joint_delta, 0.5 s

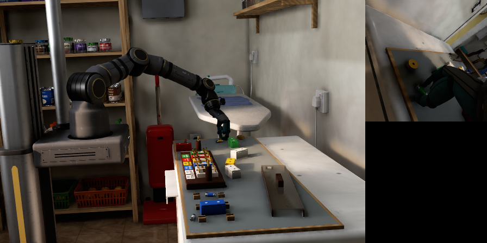R joints -57 69 -41 63 2 64 101, 540 213 22, 0 0 -100, 41 -91 0, 14, tips 13 21 104, 13 57 105, 5 37 63. Torso joints 589. Base. Camera 304 -1425 399, 5 98 -18, 100 -6 -4

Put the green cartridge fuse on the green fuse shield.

R500500500501500498500499t500503500i500499500m500500500 B500500500
